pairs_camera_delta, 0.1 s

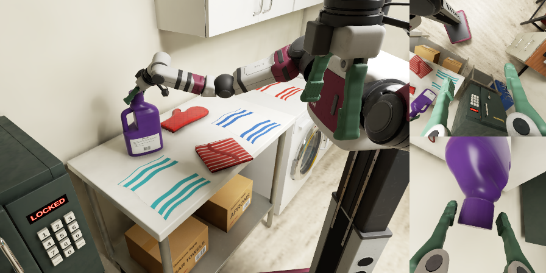R -286 -167 1127, -62 46 64, -42 50 -76, 80. L 176 -37 398, 3 84 54, 8 53 -84, 100. Camera 727, -2 -84 -54

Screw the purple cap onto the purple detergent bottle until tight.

R: position x=+0 y=+0 z=+0 rotation rx=+0.2 ry=-12.4 rz=-5.5 | L: position x=+0 y=+0 z=+0 rotation rx=-0.1 ry=-0.1 rz=+0.0
